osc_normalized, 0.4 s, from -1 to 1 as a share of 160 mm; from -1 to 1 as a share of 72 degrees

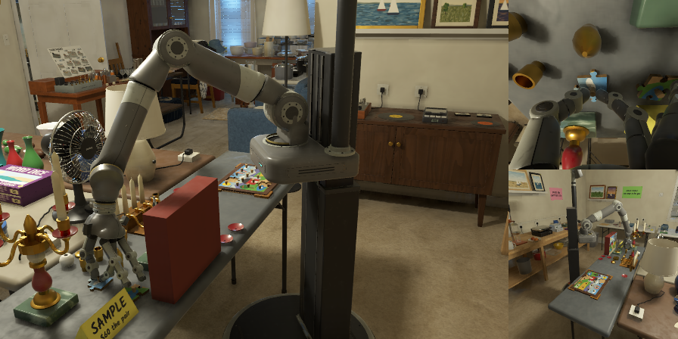R 659 176 34, 18 21 -96, -77 64 0, 8, tips 0 -18 176, 30 123 158, 0 14 178, -30 123 158. Base. Camera 480 1321 722, -22 -92 -34, -97 24 -2

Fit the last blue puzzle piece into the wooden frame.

[-0.002, -0.005, 0.049, 0.000, 0.000, 0.000, 1.00, 0.000, 0.008, -0.001, 0.000, -0.057, 0.039, 0.000, 0.000, 0.000, 0.000, -0.061, 0.044, 0.000, 0.000, 0.000]
